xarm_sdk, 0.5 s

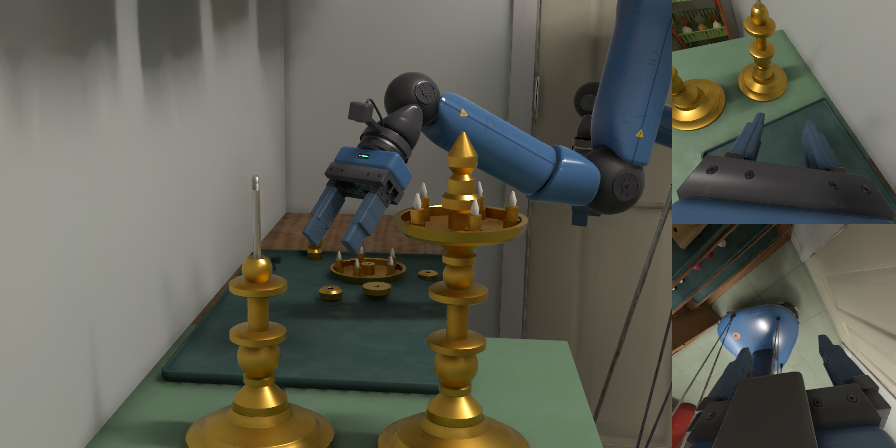R 272 -215 843, 0 0 -100, 0 -100 0, 94. L 376 612 960, 15 70 -70, 98 -21 0, 54. Base. Camera -180 1589 1230, 48 -85 -22, -87 -49 0
right.set_servo_cartesian([271.9, -215.3, 842.8, 180.0, 0.0, 0.0])
right.set_gripper_position(850)
left.set_servo_cartesian([376.5, 612.2, 959.7, -179.8, -45.3, 77.7])
left.set_gripper_position(485)
base.move(0.0, 0.0, 0.0)

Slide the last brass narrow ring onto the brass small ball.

right.set_servo_cartesian([272.0, -215.3, 842.9, 180.0, 0.0, 0.0])
left.set_servo_cartesian([397.3, 471.7, 921.8, -180.0, -45.1, 58.0])
base.move(0.0, -0.1, 0.0)
